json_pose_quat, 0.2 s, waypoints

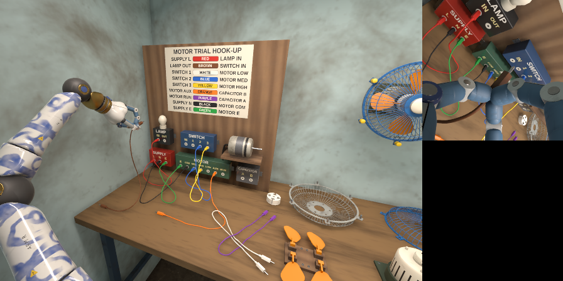R 535 269 341, 78 -13 -61, 16 -90 41, 1, tips 0 -9 133, 5 3 131, -8 6 134. Base. Camera -66 -306 547, 88 35 -33, 37 -93 2
{"arm": {"position": [0.535, 0.269, 0.341], "rotation": [0.155, 0.881, 0.166, 0.415], "gripper": 0.001, "thumb": [0.000, -0.009, 0.133], "index": [0.005, 0.003, 0.131], "middle": [-0.008, 0.006, 0.134]}, "base": [0.000, 0.000, 0.000]}

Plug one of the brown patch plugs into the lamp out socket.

{"arm": {"position": [0.567, 0.271, 0.301], "rotation": [0.150, 0.882, 0.170, 0.412], "gripper": 0.000, "thumb": [0.000, -0.002, 0.128], "index": [-0.001, -0.001, 0.127], "middle": [0.001, -0.001, 0.127]}, "base": [0.000, 0.001, 0.000]}
